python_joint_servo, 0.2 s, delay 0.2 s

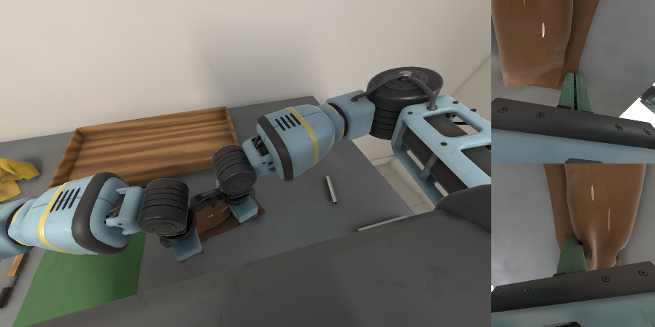R joints 109 21 -107 116 81 -74 -11, 362 -47 14, -1 1 -100, 95 31 -1, 0. L joints 90 28 -90 127 69 -93 19, 320 74 13, 0 0 -100, -98 -19 0, 2. Torso joints 451. Base. Head -14 52. Camera 160 -19 499, 60 -15 -78, -25 -97 0
right.servo_j([1.911, 0.366, -1.876, 2.026, 1.412, -1.294, -0.199])
right.gripper.move(0.000)
left.servo_j([1.569, 0.489, -1.572, 2.212, 1.201, -1.626, 0.336])
left.gripper.move(0.002)
torso.move(0.451)
base.move(0.000, 0.000, 0.000)
head.move(-0.250, 0.901)

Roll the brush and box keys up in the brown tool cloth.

right.servo_j([1.912, 0.372, -1.878, 2.052, 1.390, -1.292, -0.165])
right.gripper.move(0.032)
left.servo_j([1.566, 0.489, -1.575, 2.210, 1.200, -1.624, 0.335])
left.gripper.move(0.003)
